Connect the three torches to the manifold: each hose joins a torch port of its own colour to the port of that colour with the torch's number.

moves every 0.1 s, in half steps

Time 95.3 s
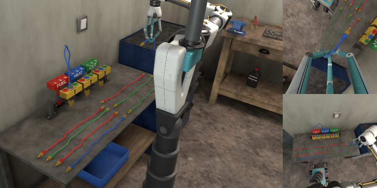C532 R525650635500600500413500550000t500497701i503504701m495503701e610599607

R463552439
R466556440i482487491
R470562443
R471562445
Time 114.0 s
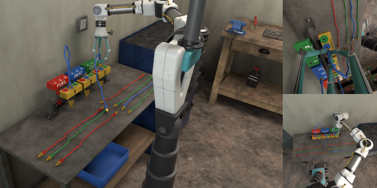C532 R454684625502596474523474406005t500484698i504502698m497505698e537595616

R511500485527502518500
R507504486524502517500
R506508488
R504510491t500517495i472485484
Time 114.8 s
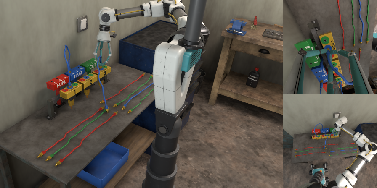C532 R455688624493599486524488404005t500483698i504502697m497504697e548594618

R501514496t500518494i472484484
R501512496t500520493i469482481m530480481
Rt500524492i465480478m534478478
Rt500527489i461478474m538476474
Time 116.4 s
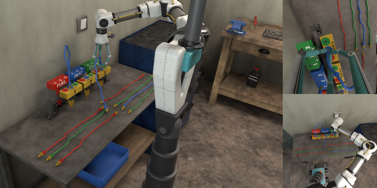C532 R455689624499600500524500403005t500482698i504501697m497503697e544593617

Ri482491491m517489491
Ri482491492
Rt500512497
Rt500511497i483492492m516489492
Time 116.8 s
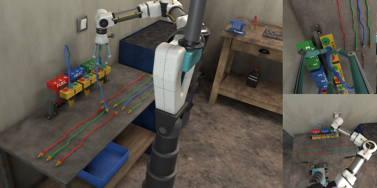C532 R455689624499600500524500403005t500482698i504501697m497504697e544593617

R502502500t500505499i492496497m508495497
R499500502t500500499i499500500m500500501
R497498503t500499500i501500500m499500500
R495496505i500500499
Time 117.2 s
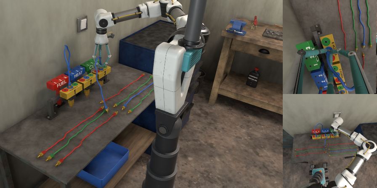C532 R454689625500600499524500403009t500481698i506502698m496506698e544594617

R495492503i499499499
Rt500501500
Rt500503500i498498499
Rt500504500i497498499m501496499
Rt500504500
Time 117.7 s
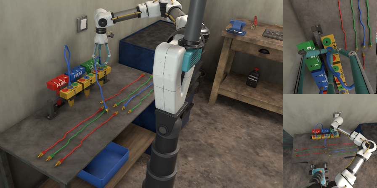C532 R454689625500600499524499403009t500484698i507503698m495507698e543593617

Ri496497499m501495499
Rt500498501i501501501m495496501
R498496500502506500500t500511496i485492494m512488494
R495496505502514500500t500525490i470483484m528480484
R496496507502516500500t500534484i460477474m539474474
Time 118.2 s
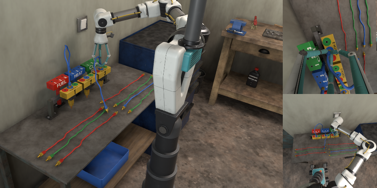C532 R454689625500600500520500402006t500487697i505503698m498508697e543593617

R496498507t500531486m537472474
R497496505m534470476
Rt500526489i460484477m525474481
Ri458491478
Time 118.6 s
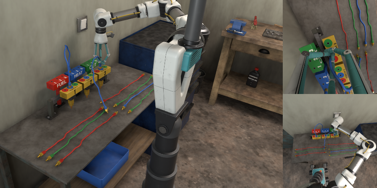C532 R454689627501600501516500401012t500500692i500483691m520500688e542594617

Rt500495504i492513502m491494506
Rt500489508i510518508m470507513
R496494491t500488509m465508513
Rm467509510
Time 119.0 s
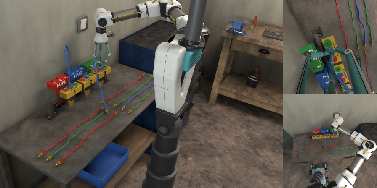C532 R454689627501600501516501401006t500495699i510491698m509503694e542593617

Rt500492503i504516504m466508509
R497498497500500500500t500500499i498509501m464508509
Ri499505501m463508509
Ri498505500m461508509
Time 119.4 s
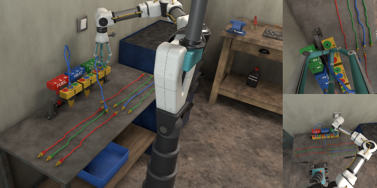C532 R456688628501600501516500401005t500491700i511500700m504506696e543593617

Ri497504500m460507509
Ri497504500m458506509
Rt500499500m456506509
R488500491t500493500i503505499m449510507
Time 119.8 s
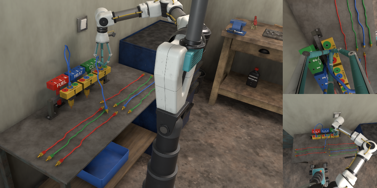C532 R456688628501600501516500401004t500490700i511504700m501504697e543593617

Rt500488500i508507499m441514505
R488500491t500485500i512508499m436517503
R485500489t500487500i512507500m436516503
Rm438514503
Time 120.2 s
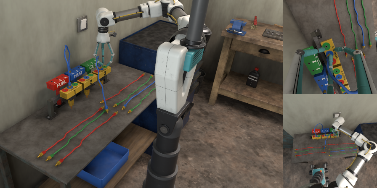C532 R457688628502600501516500401031t500472700i524514699m492508695e544593617

R478498485i503502500m438514504
R478498485m438514504
R478498485m438514505
Rm438514504
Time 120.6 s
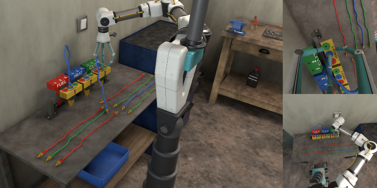C532 R458688628502600501516501401034t500471700i525514699m490506695e544593617

hold
hold
R480500486m443517504
Rm475512499
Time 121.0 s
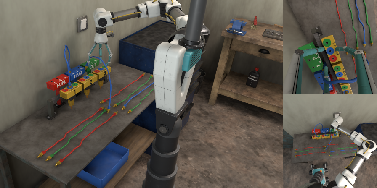C532 R454689626501600501517500401073t500471700i525515699m433520699e542593617

Rm508496501
Rm531494502
Rm537494500
Rm528498499
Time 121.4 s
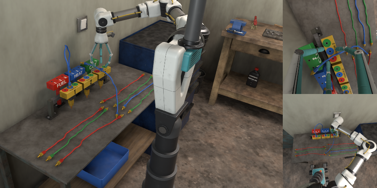C532 R455688626501600501516500401051t500471700i525515699m465515700e543593617

Rm514499499
hold
hold
hold
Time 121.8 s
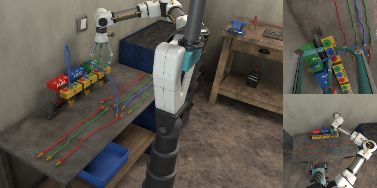C532 R455688626501600501516500401046t500471700i525515699m474515700e543593617

hold
hold
R501498498
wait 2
R494492493500482500500t500504500i497498500m505498500
R488486491500464500500t500505500i496498500
R481484488500446500500t500505499i494497499m506497498
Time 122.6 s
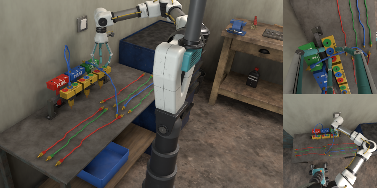C532 R454688626501600500520500402041t500473700i524514699m477514700e543593617

R478488487500440500500t500515495i481489494m519489493
R480496486500438500500t500501500i500500501m500499500e483502496
R481506488500442500500t500496502i505503502m494503502e478502495
R486516491500458500500
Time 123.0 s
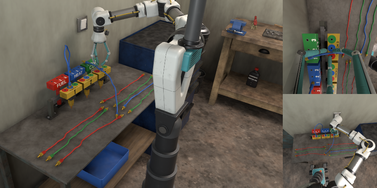C532 R451687624500600500553500415029t500478699i518510699m482510699e540593616

R492526494500474500500m497502501
R497530495
R499530496
R501522496
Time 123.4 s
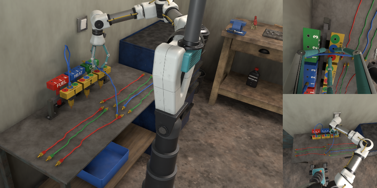C532 R449692624501600500563500422035t500476700i520512699m479512700e538595616

hold
hold
R501500498
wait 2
Rt500505500i496498500m504498500
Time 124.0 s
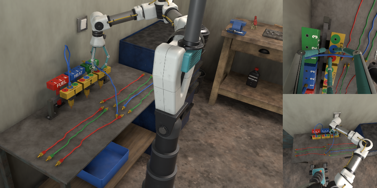C532 R449693624500600500563500422034t500476700i520512699m479512699e538596616

hold
Rt500506500i496498500
Rt500505500i496498500m504498500
Rt500505500i496498500
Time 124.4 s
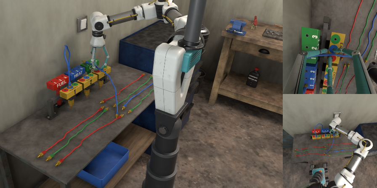C532 R449693624500600500563500422024t500484700i516510699m483510699e538596616

Rt500506500i496498500m504498500
Rt500505500i501500500m499500500
Rt500505500i501500500
Rt500505500
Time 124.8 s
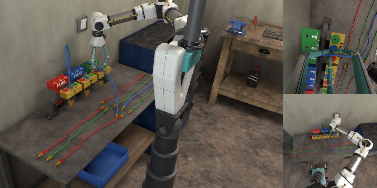C532 R450693624501600500563500422017t500491700i515509699m485509699e538596616

Rt500505500
Rt500506500m499501501
Rt500504498i496497499m504498499
Rt500508496i490494497m510494497
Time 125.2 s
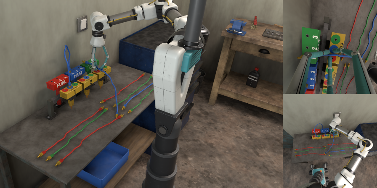C532 R449693624500600500563500422015t500494700i515509699m484510699e538596616

Rt500512494i485491495m515491495
Rm511494496
Rt500512496i493496497
Rm508495497
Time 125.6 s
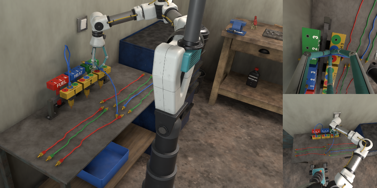C532 R449694624500600500563500422002t500495699i507503697m491506697e538596616

hold
Ri493497497
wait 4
R503494495
hold
hold
hold
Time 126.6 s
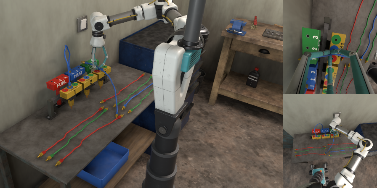C532 R449694624500600500563500422002t500495699i507503697m491506697e538596616

R506482492500502500500
R512466489500504500500
R522446489500510500500i492496497m508494497
R531436491500518500500t500506498i496498499m504495499
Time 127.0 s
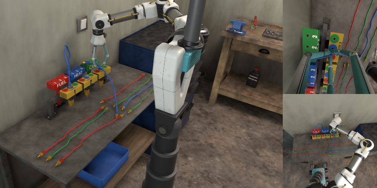C532 R450690623500600500561500421001t500498698i508504697m492507697e540594616

R549444499500534500500t500504499i498499500m501497500
R567458505500548500500e570484510
R581478512500560500500t500505499m503496499e578492510
R585492519500566500500e578498508
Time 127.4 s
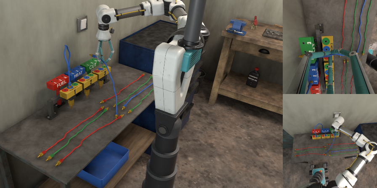C532 R459683624500600501542501409002t500499699i508505697m491507698e550592618

R583510528500568498500i497498499
R576524536500568500500t500505498m504496498
R567536542500566500500i496497499
R559546544500564500500
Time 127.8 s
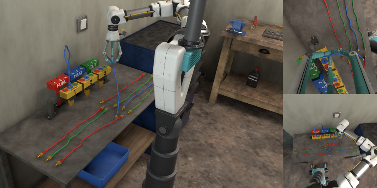C532 R472686630500600500507500400001t500499699i508505698m491507698e561593619

R552550547500562500500
R548556548500558500500
R544558547500554500500
R540562546500550500500e513516501
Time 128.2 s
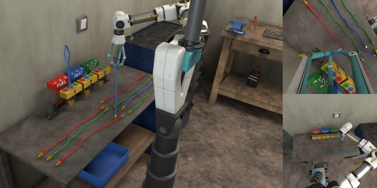C532 R479695638500600500474500403001t500499699i508505698m491507698e566597619

R535566543502544500500m504496499
R530570540502536500500
R523576536502528500500
R516578533502522501500t500506498
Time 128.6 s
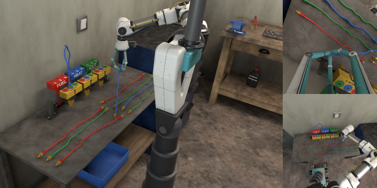C532 R484706645501600500454500411000t500499699i507505698m492505698e566600619

R513582530500518502500
R512582526500514502500
R509582521
R508580515502506500500e463530498
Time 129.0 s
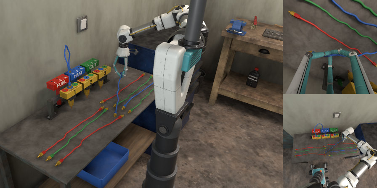C532 R486718649500600500447500415000t500499699i507505698m492506698e563605619

R504570509
R503556503
R502534501
hold
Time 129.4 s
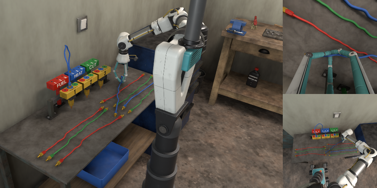C532 R486730651501600500445501416000t500500699i507505698m492506698e558608619

R501504498
hold
hold
hold
R501498498t500503499i498497499m502498499
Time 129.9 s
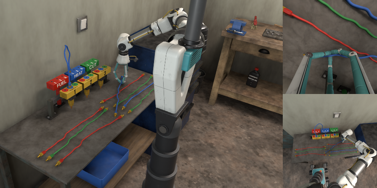C532 R486731651500600501445501416000t500499699i507505698m492506698e558609619

Rt500491500i505502500m495502500
Rt500479500i513506501m488506501
Rt500476501i515508502m486507502
Rt500482500m490505501
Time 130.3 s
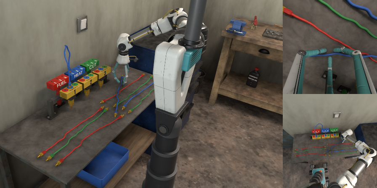C532 R486731651500600501445501416033t500476699i520512699m481511699e558609619

Rt500490500m494503501
Rt500498500i503502500m496503500
R501494496t500502500m497502500
R501482496i503501500m497502500
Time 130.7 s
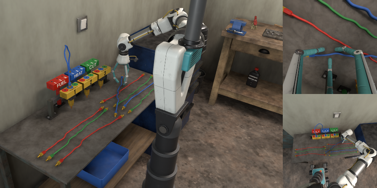C532 R487731651500600501445501416042t500473699i523514699m476514699e558609619

R501468498
R500452500500498500500i500500501m501499500
R501444504500494500500i499500500
R504444518502484500500
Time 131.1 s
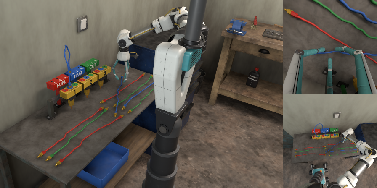C532 R486724652500600501447501415041t500473699i524514700m476513699e561607619

R508452533504472499500
R512464544508462498500
R514474552508458498500
R514480552510458498500e492496502
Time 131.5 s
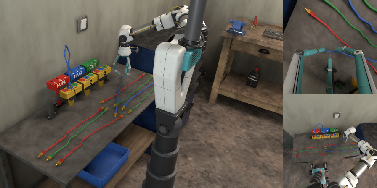C532 R488719660501600504464504407041t500473699i523514699m477513699e562605619

R511484549508460498500
R508490533506472499500
R506494517503484497500
hold
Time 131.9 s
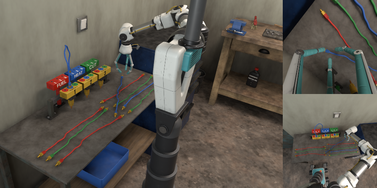C532 R489718665501600507478507403041t500473699i523514699m477513699e562604619

R502496500502498500500
hold
hold
R492508502504488499500
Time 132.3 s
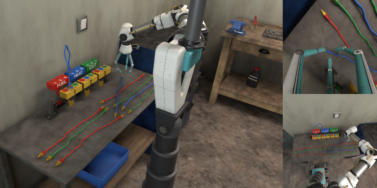C532 R489718666501600507479507402041t500473699i523514699m477513699e562604619

R483520508506478499500
R478530513508470498500
R478530513510470498500
R486520509508478498500
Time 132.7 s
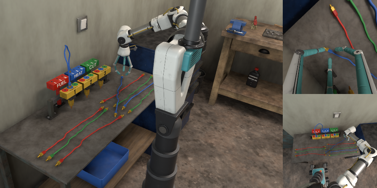C532 R486722668501599511494511401041t500473699i523514699m477513699e558607619

hold
hold
hold
hold
R501510496500504500500
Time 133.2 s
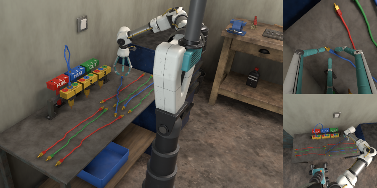C532 R486723669500599513497513401041t500473699i523514699m477513699e557607619

R500522498500506500500
R500528498500506500500
R500526498
R501520498
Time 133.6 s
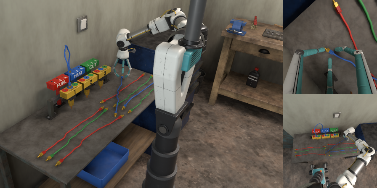C532 R485727669501599512495512401041t500473699i523514699m477513699e554609618

R501514498
R501510496
R501508496
hold
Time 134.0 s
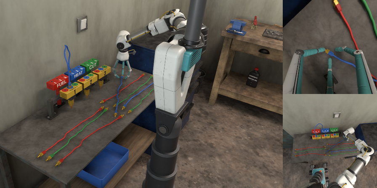C532 R485730669501599513494513401041t500473699i523514699m477513699e554611618

hold
hold
hold
Ri488493500m512493500
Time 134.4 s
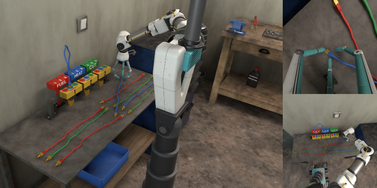C532 R485730669501599513494513401041t500473699i523514699m477513699e554611618

hold
Rm509495500
hold
hold
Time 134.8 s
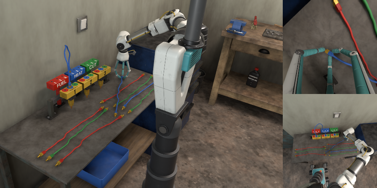C532 R485730669501599513494513401023t500473699i512507699m488507699e554611618

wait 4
R501496494514500499500e500496502
R502496489528500498500
R501496485542500496500t500501501
R502496483547500497500m501499500
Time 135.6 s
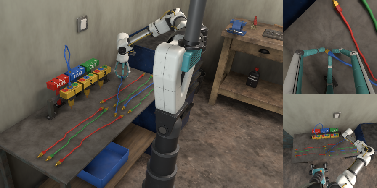C532 R486730669502597524495524403023t500473699i512507699m488507700e555610618

R500498482549500499500e518526498
R500498482547500499500
R498498482549500499500m501500500
R496498484549500499500
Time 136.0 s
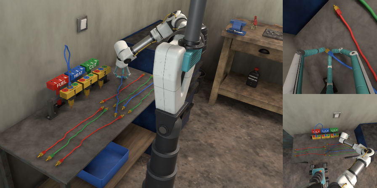C532 R486730669504588548495548413023t500474700i512507699m488506700e557613618

R496500484549498499500
R497502486549498499500e477548489
R499502486549498497500e474560486
R498504484549500497500
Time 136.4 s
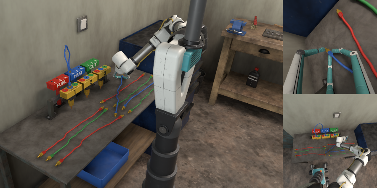C532 R486729668504572569496569428023t500474700i512507699m488507700e554620617

R501504485549500497500
R499504486547500499500
R500500490535500500500
hold
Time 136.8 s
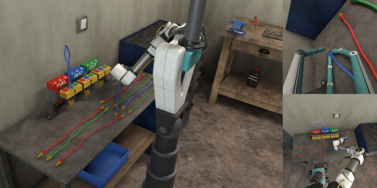C532 R486729668505555584497584445023t500474700i512507699m488507700e548628614

hold
hold
Rm501499499
Rm502499499
